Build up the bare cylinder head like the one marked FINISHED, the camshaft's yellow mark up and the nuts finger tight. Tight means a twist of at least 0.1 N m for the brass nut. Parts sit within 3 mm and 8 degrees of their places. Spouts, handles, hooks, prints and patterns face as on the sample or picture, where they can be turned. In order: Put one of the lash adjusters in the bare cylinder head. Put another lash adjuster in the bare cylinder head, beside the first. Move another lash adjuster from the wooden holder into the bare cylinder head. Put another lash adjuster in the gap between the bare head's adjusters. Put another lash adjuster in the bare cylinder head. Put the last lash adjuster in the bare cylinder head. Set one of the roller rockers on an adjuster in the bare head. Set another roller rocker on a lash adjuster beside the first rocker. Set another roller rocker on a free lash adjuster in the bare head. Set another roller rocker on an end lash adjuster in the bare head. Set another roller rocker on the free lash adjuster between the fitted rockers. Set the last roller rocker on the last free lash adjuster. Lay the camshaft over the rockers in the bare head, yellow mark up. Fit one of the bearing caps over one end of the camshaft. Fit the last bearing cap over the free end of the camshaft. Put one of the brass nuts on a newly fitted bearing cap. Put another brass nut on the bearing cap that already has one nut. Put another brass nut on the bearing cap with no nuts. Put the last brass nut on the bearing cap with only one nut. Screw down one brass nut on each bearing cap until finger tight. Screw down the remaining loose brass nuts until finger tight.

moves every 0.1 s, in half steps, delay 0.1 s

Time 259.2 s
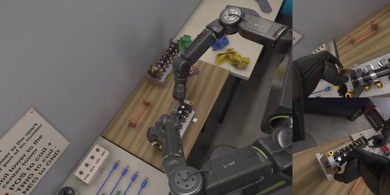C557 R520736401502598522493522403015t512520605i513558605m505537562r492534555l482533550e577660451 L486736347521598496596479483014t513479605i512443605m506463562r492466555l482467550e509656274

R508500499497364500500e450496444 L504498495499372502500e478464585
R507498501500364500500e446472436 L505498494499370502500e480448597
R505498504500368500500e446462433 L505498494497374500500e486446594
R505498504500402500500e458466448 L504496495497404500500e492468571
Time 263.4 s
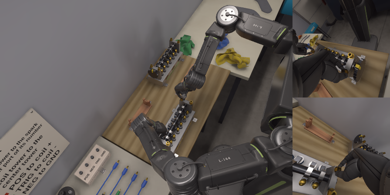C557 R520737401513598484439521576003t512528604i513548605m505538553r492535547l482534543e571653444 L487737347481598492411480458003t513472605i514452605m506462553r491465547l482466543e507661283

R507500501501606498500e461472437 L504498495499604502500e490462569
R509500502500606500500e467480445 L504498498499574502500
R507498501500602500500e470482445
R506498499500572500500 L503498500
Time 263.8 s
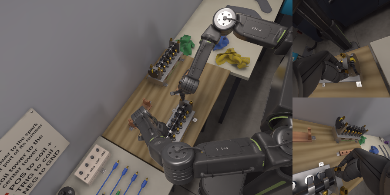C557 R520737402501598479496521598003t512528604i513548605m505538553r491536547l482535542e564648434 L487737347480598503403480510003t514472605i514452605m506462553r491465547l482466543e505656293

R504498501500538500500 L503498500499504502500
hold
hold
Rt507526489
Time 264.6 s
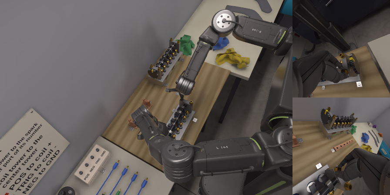C557 R520737401496598480519520596003t512527604i513548605m505538553r491536547l482535542e562647430 L487737347480598503403480513003t513472605i513452605m506462553r492464547l481465543e505656294

R503494500t500499500i500502500 L503494500t500502500i500499500
R503494500500478500500t501499500i500502500 L503494500499478502500i500499499
R502496501500436500500t501498500i500503500e507482508 L503494503499436502500t500502500i500498500e502498478
R499498502500400500500t501494500i500506500m500498503r500500502l500499503 L503496505500400500500t500506499i500492499m500502503r500500502l501501503
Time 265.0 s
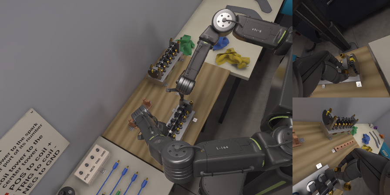C557 R520737401498598480512520597007t511525605i513551605m505538553r491536547l482535542e562646430 L487737346479598501402479507007t513475605i513449605m506462553r492465548l481466543e505656293

R500498500500380500500t500495500i499506500m500499503r500499503e526500544 L502498504502380501500i500491500m500501503r500502503e505494453
R498498499500374500500t500497500m500499506r500498506l501498505e536516563 L502500504502374501500t500504500i500495500m500500505r500501505l501502503
R498498499500372500500m500500505l501499503 L501498506500372500500t500501500m500500505r500501503l500500504
R498498499500372500500t501501500e542520562 L501498506501372498500m500500505r500500502l500500503e516494446
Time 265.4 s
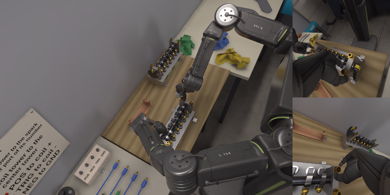C557 R520737401512598483447521582014t512520605i513557605m505537557r491534551l482533546e566645436 L487737347482598487421478443015t513480605i513441605m506463556r492466552l482467546e506654286

R501500496500372500500m500501503r500500502l500500501 L499498504503372500500m500501504r500500502e516498446
R501500496499374502500m500500502l500500501e542520552 L499498502502372501500m500500503l500500501e514504447
R501498496497372500500r500500502l500500501 L499496502502374501500i499500500r500500502l500500501e515508456
R503498497497372500500m500500501l500500501e534514538 L499496502502372501500r500500502
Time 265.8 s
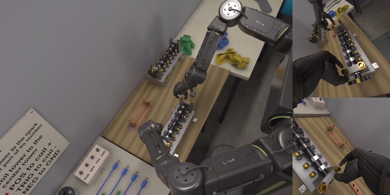C557 R520737401521598496405521523013t513521605i512557605m506537561r491534554l482533548e573647445 L486737347496597478483478404014t513479605i513442605m506463561r492466554l482467549e509653276

R503498497499372502500m500500501r500500502l501500501e527522530 L499498502503372500500l501500501e507498482
R503498497499374502500l501500501e521530525 L499498502503372500500
R503500497497374500500 L498498499502372501500
R503498497497372500500l500500501 L497496497500372503500
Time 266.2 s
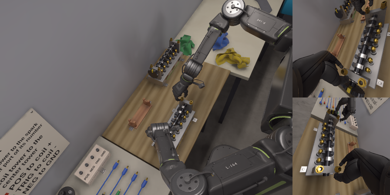C557 R520736401519598512415522451013t513521605i512557605m506537562r491534556l482533549e578649451 L486737347512597481553478418015t513479605i512442605m506463562r492466555l482467550e511653272

R505500497497372500500 L495498496500370503500
R507498495497370500500 L497498497500370503500
R508498496497370500500e479552478 L500498497500370503500e484510549
R508498499497370500500e468540466 L501498496500372503500e481502559
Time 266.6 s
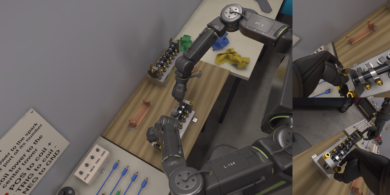C557 R520737401507598521472522407013t513521605i512557605m506537562r491534556l482533550e578658452 L486736347521598495595478477015t513479605i512442605m506463562r492466555l482467550e510656274

R508498499499370502500e460522457 L504498495499372502500e479482573
R508498499500370500500e455510451 L505498494497372500500e478458590
R508498499500370500500e448484440 L507498495497372500500e483446600
R506498502500394500500e454472445 L504496495496394502500e490450585
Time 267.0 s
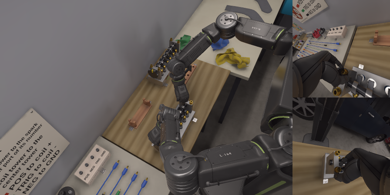C557 R520737401490598519545521413013t513521605i512557605m506537562r491534556l482533550e573662446 L486737346519598511585478549015t513479605i512442605m506463562r492466555l482467550e506654285

R503498503500436500500 L503496497497434500500
L503496497497470500500
hold
hold
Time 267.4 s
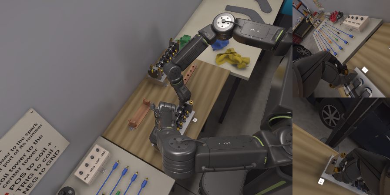C557 R520736401484598514574521436013t513521605i512557605m506537562r491534556l482533550e567659439 L486737346513598516560479577015t513479605i512442605m506463562r492466555l482467550e505647295

hold
R504502501500498500500t500503500i500498500 L502502501502500501500t499497500i500503500
R504504501t500505500i500495500 L504506501t499495500i500505500
R503504500t500505500 Lt500495500
R503502500t500505500i501495500 L503502500t500495500i500505500
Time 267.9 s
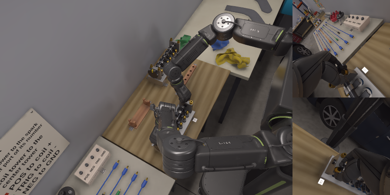C557 R520737401484598514574521436010t513523605i512556605m506537562r491534556l482533550e567659439 L486737346512598517560479577011t512477605i512444605m506463562r492466555l482467550e505648295

R503500500502508501500t500505500i501495500 L503500500500508500500t500496500i500505500
R503500500502520501500t499500500i501495500 L502498501500520500500t500496500i501505500
R501498498500538500500t500499500i500495500e505500509 L502498501500538500500t500499500i500502500
R501498498500556500500t500506498i500496498 L502498501500556500500t501492497i502508497m500500499r500500499l500500499e503490484
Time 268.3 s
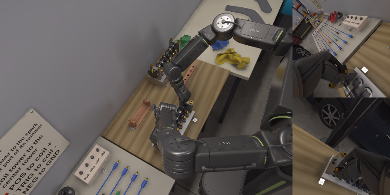C557 R520737401485598515572521434005t512527605i513551606m506537562r491534556l482533550e567659439 L486737346513598516563479575005t513473605i513449606m506463562r492466555l482467550e505648295

R500500500500576500500t502518494i502487495m500500498r500500498l500500498 L500500503500576500500t501491497i502509497m500500498r500500498l500500498
R497500500499594502500t504527489i504479490m500500497l501500498 L499500504500592500500t500487496i502512496m500500497e505504455
R498500499499604502500t505528488i505477488r500500497 L501498506500604500500t500487496r500500497l500500498e509532435
R497500500499608502500m500500497l501501498 L502498504500608500500t501486496i502513496m500500497e513544423
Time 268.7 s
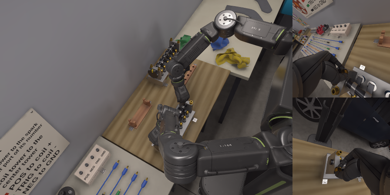C557 R520737400492598520539521411002t512528604i514549605m506537560r491534554l482533549e570657443 L486737346519598509588479543003t513473604i514451605m506463560r492466554l482467548e506647290

R497500500500608500500m500500497r500500498 L502500504502608501500t501485495i502514495l500499498e517544421
R497498503500610500500r500500498l500500498 L502500504502608501500t502484495i502515495m500500498r500499498
R499500504500610500500m500500497r500500498l500500498e516464513 L502500504502608501500t502483494i502516494m500500498e514520447
R499500504499610502500e516474513 L505500504500610500500t502481493i503516493l500499499
